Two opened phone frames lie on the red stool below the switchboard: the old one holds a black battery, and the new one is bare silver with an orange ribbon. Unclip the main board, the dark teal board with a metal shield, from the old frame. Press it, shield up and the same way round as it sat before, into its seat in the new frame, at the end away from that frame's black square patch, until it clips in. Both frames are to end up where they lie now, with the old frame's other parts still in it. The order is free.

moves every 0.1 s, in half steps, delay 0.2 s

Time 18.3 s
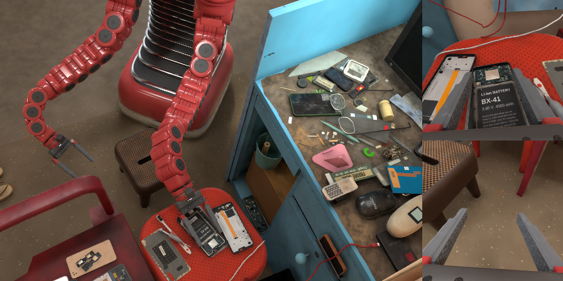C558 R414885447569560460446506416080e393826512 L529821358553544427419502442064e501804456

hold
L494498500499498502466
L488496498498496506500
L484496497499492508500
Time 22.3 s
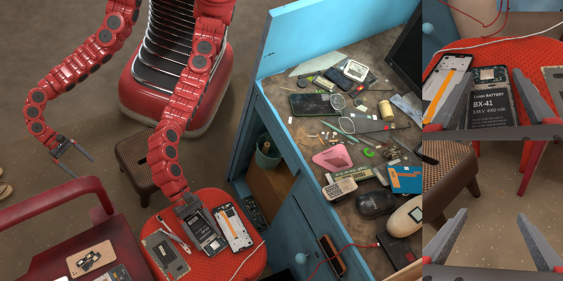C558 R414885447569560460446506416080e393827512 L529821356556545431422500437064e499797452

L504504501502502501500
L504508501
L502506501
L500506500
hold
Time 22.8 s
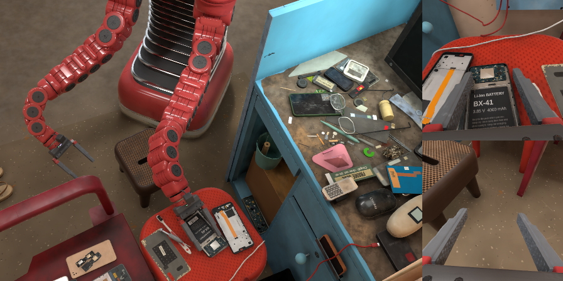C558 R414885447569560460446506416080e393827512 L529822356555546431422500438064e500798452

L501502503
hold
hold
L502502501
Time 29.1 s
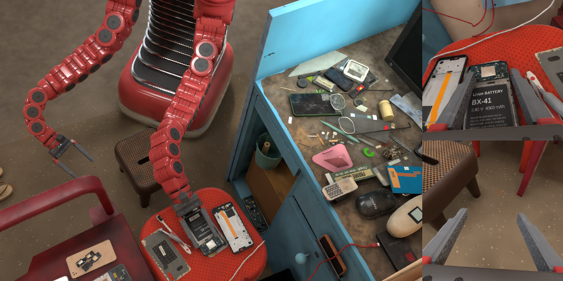C558 R414885447569560460446506416080e393827512 L527823357552546427416512448057e500802454

L495498507500484500500
L495498509499484502500
hold
hold
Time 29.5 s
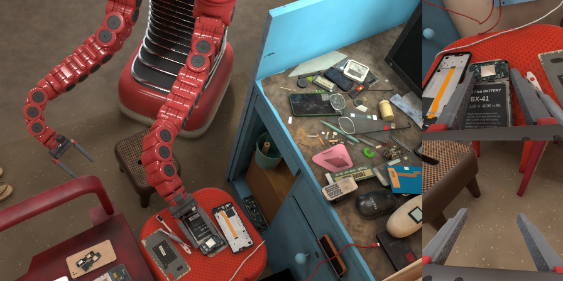C558 R414885447569560460446506416080e393827512 L526823358559545433422513440057e496796452

hold
L501496503500500500497
L501496503500500500496
hold
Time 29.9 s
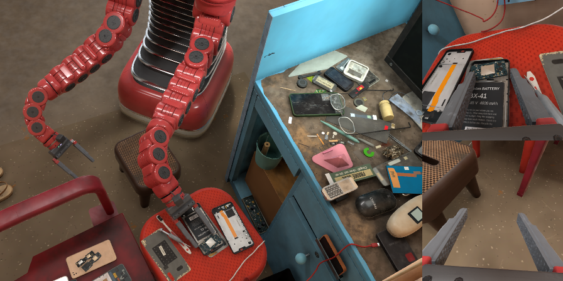C558 R414885447569560460446506416080e393827512 L525823358562545436424512436055e494791451

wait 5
L501496503
hold
hold
hold
L501492503500500500506
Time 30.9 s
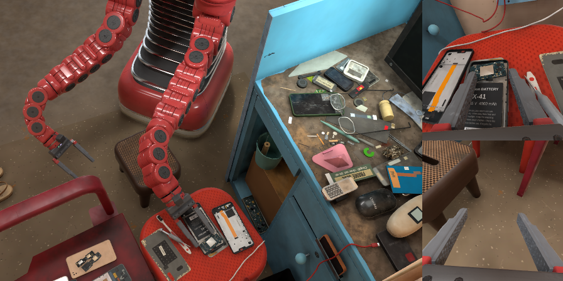C558 R414885447569560460446506416080e393827512 L525823358562546436424513436051e494791451

L501488503500500500518
L501484503501500504500
L501486503499502510500
L509488499501504515500
L518492496500506519500
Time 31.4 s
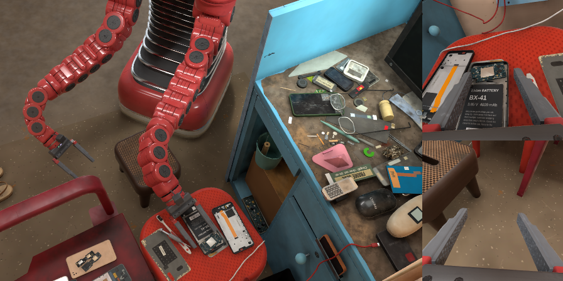C558 R414885447569560460446506416080e393827512 L525821358561547436424512436069e494791451

L525496494502506520500
L524496493500506519500
L517496495
L507496498498504506500
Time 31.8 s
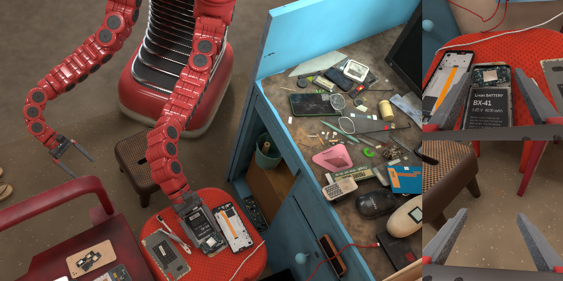C558 R414885447569560460446506416080e393827512 L528821358554553434421504438069e499793451

hold
hold
hold
L504500499502496501500
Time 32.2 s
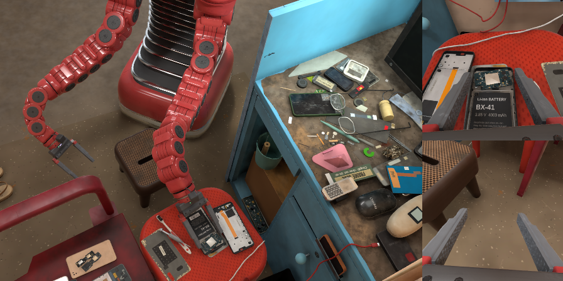C558 R414885447569560460446506416080e393827512 L529820357550555433420500440069e503794451

L506504500504494501500
L506508500
L502508501
L499510502499498502500
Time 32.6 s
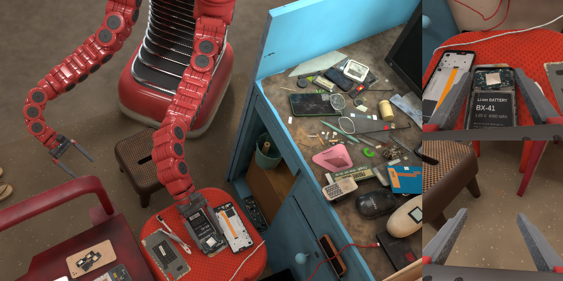C558 R414885447569560460446506416080e393827512 L530821357551556435421501439069e503792450

L499510502
L499506502
hold
hold
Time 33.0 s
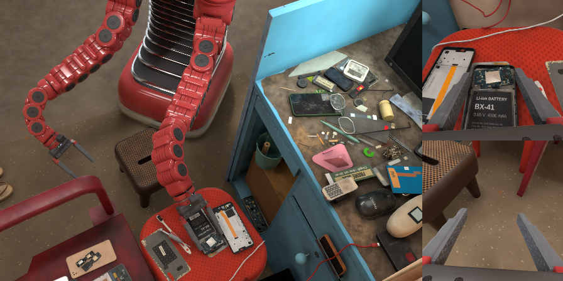C558 R414885447569560460446506416080e393827512 L530823357552556435422500437069e502792450

hold
L501504503500500500493
hold
L502504501502500501493
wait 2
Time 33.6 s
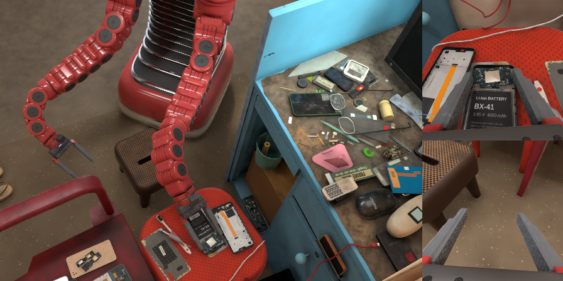C558 R414885447569560460446506416080e393826512 L530823357552555435422500438064e502793450

L503504503502500501493
L503504503500500500504
hold
L502504501
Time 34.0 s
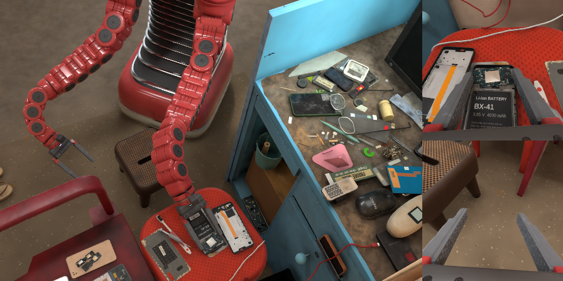C558 R414885447569560460446506416080e393826512 L530823357552556435422500438063e502792450

hold
hold
hold
hold
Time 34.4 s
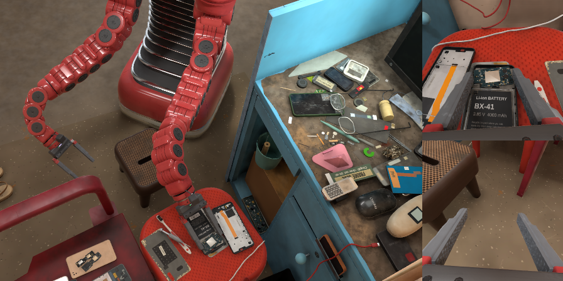C558 R414885447569560460446506416080e393826512 L530823357552555435422500438063e502793450

hold
L502500501
L502496501
L502490501
L502484501
L502476501
L501474503
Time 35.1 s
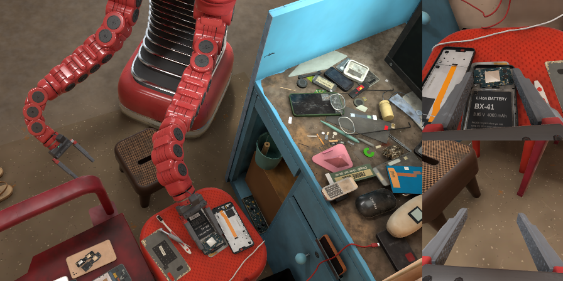C558 R414885447569560461446506416080e393827512 L530822357552556435422500438063e502792450

L501480503
hold
L500494500
hold
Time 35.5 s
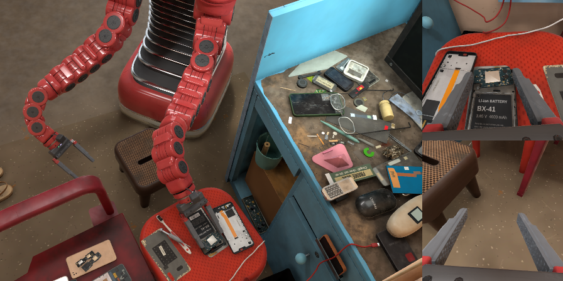C558 R414885447569560460446506416080e393827512 L530819357552556435422500438063e503790450

hold
hold
hold
L516496502500504500500
L534494501500510500500
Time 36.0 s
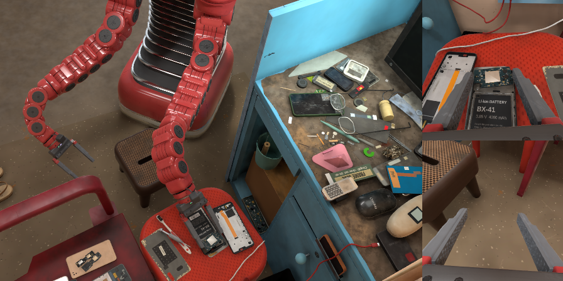C558 R414885447569560460446506416080e393827512 L530819357552556435422500438063e502790450

L559494502500518500500
L575496503501524498500
L588504504501528498500
L588506504500528500500
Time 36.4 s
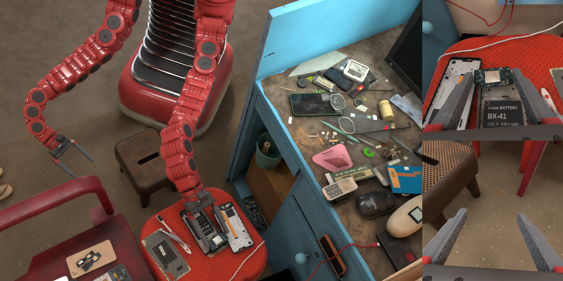C558 R414885447569560460446506416080e393827512 L534818357548556433419500442063e507793451

L575512503500524500500
L558510504500520500500
L534506501
L516504502
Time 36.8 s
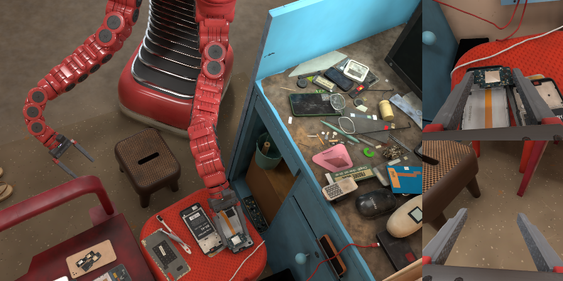C558 R414885447569560460446506416080e393827512 L550820358536556426410500457063e522801453

hold
hold
hold
hold
hold
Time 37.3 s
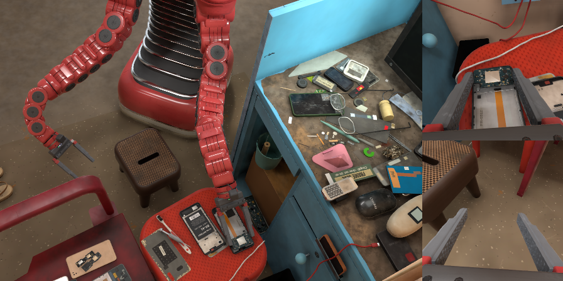C558 R414885447569560461446506416080e393826512 L553821358533556424408500460063e527803454

hold
L498498499
hold
hold
L499498502
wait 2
L499500502
L501504503
L501508503
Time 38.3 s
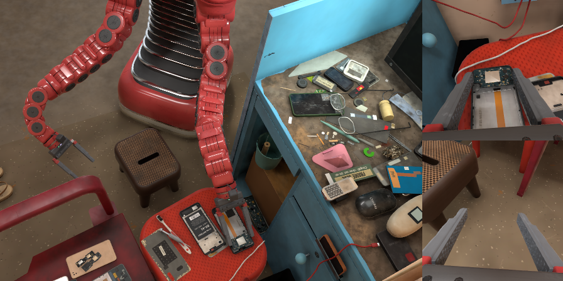C558 R414885447569560460446506416080e393827512 L553821357533556424408500460063e527803454

L501508503
L499506502
L500502500500500500510
L500500500500500500505
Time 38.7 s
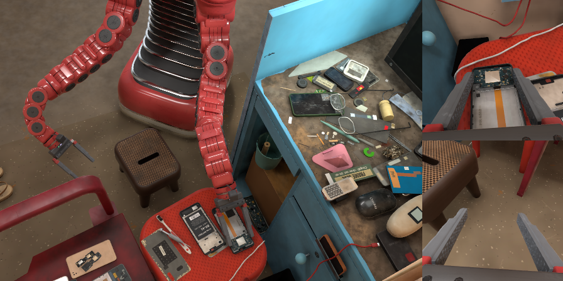C558 R414885447569560460446506416080e393827512 L553822358533556424408500460063e527805454

hold
hold
hold
hold
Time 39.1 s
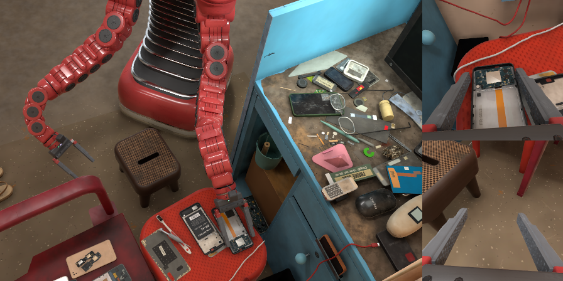C558 R414885447569560460446506416080e393826512 L553823358533556424408500460072e527805455

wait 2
L499494502
L500488500500498500500
L500484500
L501482496498496499468
L501488496498496499500
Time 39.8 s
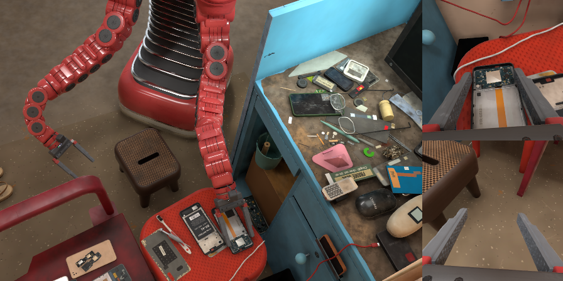C558 R414885447569560460446506416080e393827512 L553823358533556424408500460068e527805454

L499494496
L501498498
L500500500
hold
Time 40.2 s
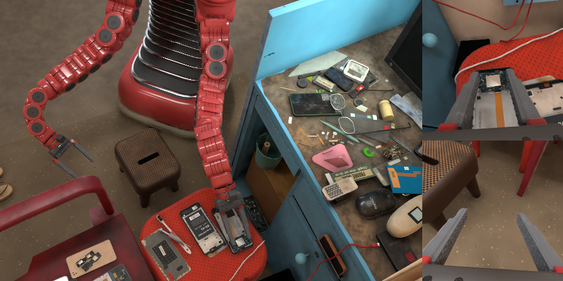C558 R414885447569560460446506416080e393827512 L553821357535556425409500458042e526803454

L499502502
L501504503
L502508501
L502508501
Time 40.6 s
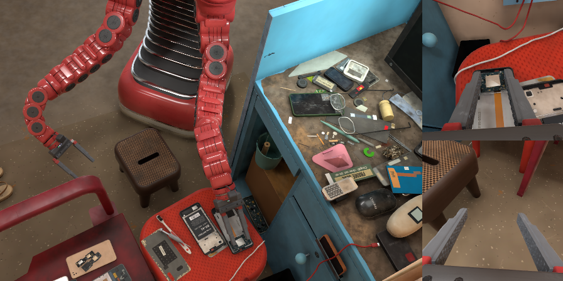C558 R414885447569560460446506416080e393827512 L553821357535556425409500458036e526803454

L500508500
hold
hold
hold
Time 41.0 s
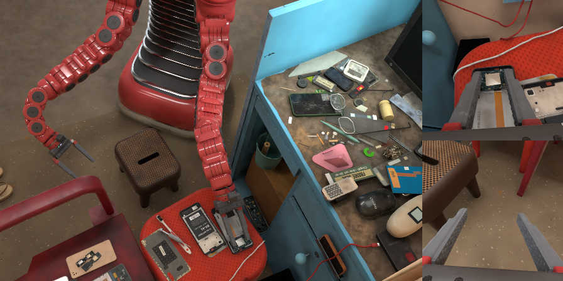C558 R414885447569560460446506416080e393827512 L553823357535555425409500458036e526804454

hold
L502506501
L502512501
L501516503
L499520502
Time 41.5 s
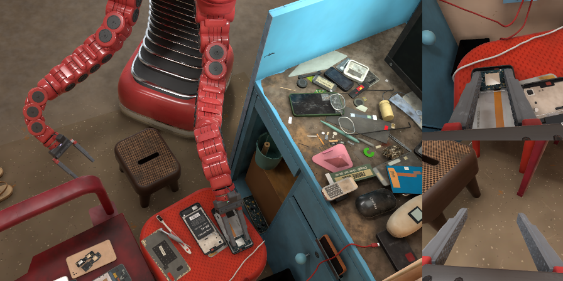C558 R414885447569560460446506416080e393826512 L553823357535555424409500458036e526805454

hold
hold
hold
L500512500
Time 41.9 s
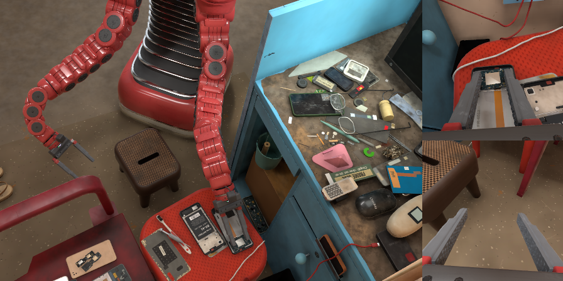C558 R414885447569560460446506416080e393826512 L553823357535554424409500458036e526806455

L500504500
L500498500
L502492501
L501486503
L500480506
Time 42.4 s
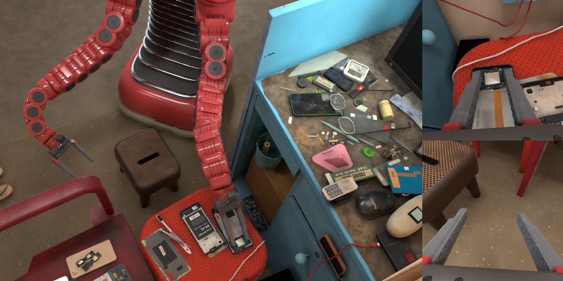C558 R414885447569560460446506416080e393826512 L553823357535555424409500458036e526806454

L496478511
L495484515
L494490511
hold
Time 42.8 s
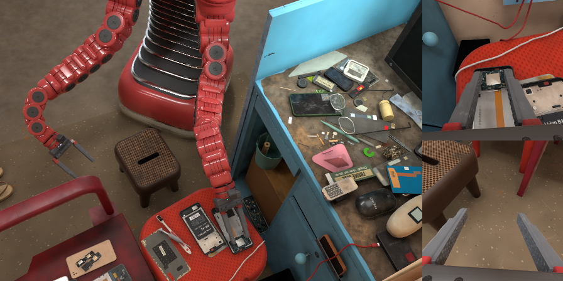C558 R414885447569560461446506416080e393827512 L552821358535556425409500458036e526804454

L499494502
hold
hold
hold
hold
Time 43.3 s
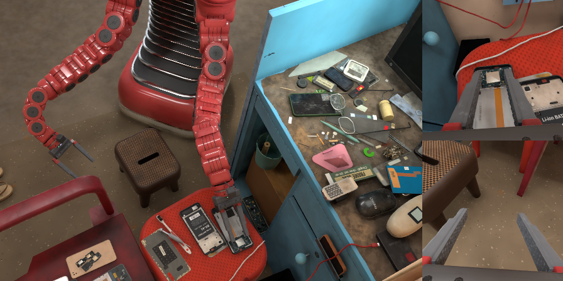C558 R414885447569560460446506416080e393827512 L552820359535556425409500458036e525804455

hold
L500496500
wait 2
L497502508500500500488
L495506515
L492512516
L493512513500498500500
L495514507
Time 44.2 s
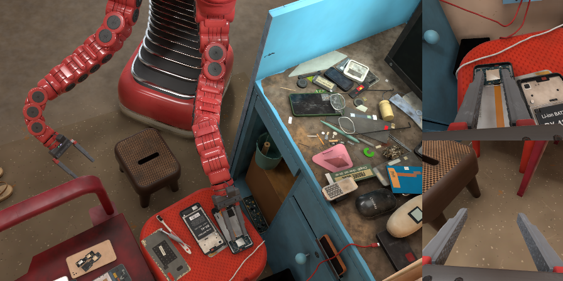C558 R414885447569560460446506416080e393827512 L551821360535556425409500458024e525805455

L498512506
L502508501
hold
L504500495
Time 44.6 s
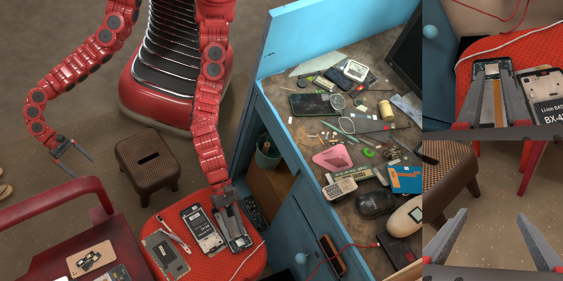C558 R414885447569560460446506416080e393827512 L551823361536556425410500457024e523807457

L504496495
hold
L501496498
hold
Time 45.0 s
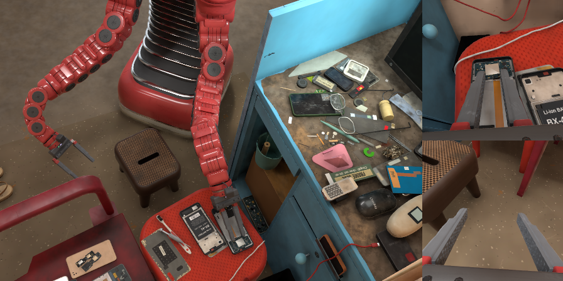C558 R414885447569560460446506416080e393827512 L551823361536556425410500457024e524807456

hold
L499490502
L498482506500500500509
L497472508
L497464509500500500522
L492450516
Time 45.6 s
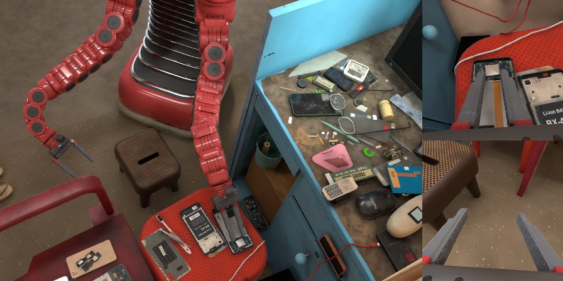C558 R414885447569560460446506416080e393827512 L551822361536556425410500457030e524807456

L489438524500500500523
L484430533
L484434539500500500514
L482448538
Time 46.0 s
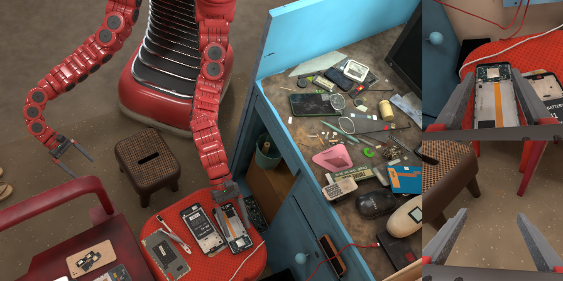C558 R414885447569560460446506416080e393827512 L550815363535556425410500457066e522803456

L484462533
L491476520
hold
hold
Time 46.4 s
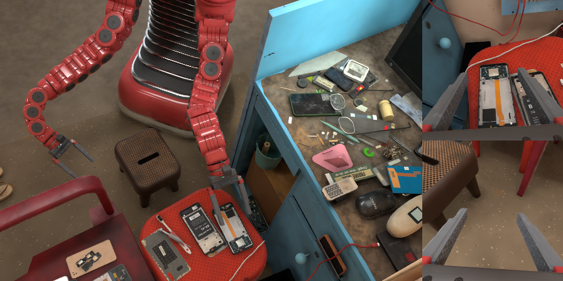C558 R414885447569560460446506416080e393826512 L547806369535555425409500458080e519800458

hold
hold
L499498502
hold
